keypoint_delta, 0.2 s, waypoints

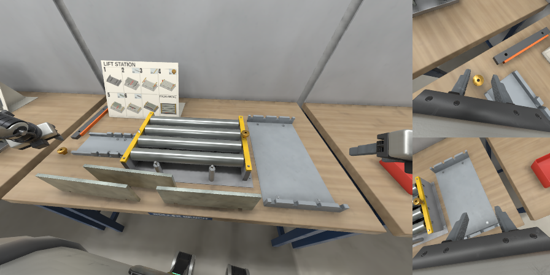R 406 271 204, 15 83 53, 96 0 -27, 60. L -649 425 390, -39 80 46, 76 0 65, 48. Base. Head 11 46. Camera 502, 0 72 70, 100 0 0

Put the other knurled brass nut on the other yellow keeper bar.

R500500500500500499501500501 L501555500 B500500500
